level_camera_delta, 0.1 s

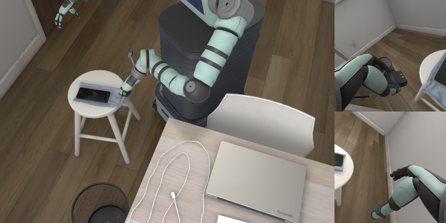R -467 1135 1267, 0 100 1, -81 1 -59, 81, tips 12 -10 103, 18 89 104, 3 90 105. L -185 1210 911, -25 94 22, 53 -6 85, 18, tips 11 -18 104, 12 -60 105, 5 -38 52. Camera 1846, 0 83 55, 100 0 0

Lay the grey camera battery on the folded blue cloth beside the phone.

R500500500t500500500i500500500m500500499 L480533533508502518485t503480495i503520494m500500500
